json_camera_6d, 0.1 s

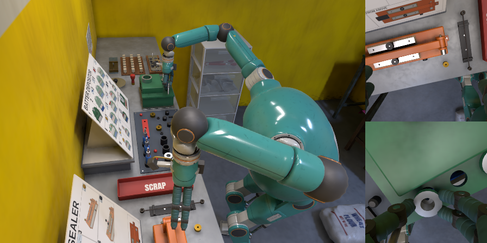R -84 -198 1435, -6 77 63, 24 -60 76, 26, tips 0 -21 145, 12 23 147, -12 21 146. L -2 188 659, -7 77 63, 8 -63 78, 126, tips 0 75 145, 12 -74 147, -12 -74 147. Base. Camera 862, 7 -77 -63
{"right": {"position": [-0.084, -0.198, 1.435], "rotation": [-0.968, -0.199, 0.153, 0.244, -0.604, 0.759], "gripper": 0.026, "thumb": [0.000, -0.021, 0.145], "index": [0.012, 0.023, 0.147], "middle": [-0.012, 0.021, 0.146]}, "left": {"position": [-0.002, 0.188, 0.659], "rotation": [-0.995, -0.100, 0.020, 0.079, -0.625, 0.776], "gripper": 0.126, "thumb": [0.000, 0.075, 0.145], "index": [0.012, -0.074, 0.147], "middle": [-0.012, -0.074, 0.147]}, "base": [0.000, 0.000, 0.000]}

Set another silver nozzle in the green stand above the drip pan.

{"right": {"position": [-0.084, -0.189, 1.442], "rotation": [-0.968, -0.200, 0.152, 0.244, -0.603, 0.759], "gripper": 0.011, "thumb": [0.000, -0.007, 0.141], "index": [0.012, 0.011, 0.143], "middle": [-0.012, 0.011, 0.143]}, "left": {"position": [-0.002, 0.188, 0.659], "rotation": [-0.995, -0.101, 0.020, 0.079, -0.625, 0.777], "gripper": 0.126, "thumb": [0.000, 0.075, 0.145], "index": [0.012, -0.074, 0.147], "middle": [-0.012, -0.074, 0.147]}, "base": [0.000, 0.000, 0.000]}
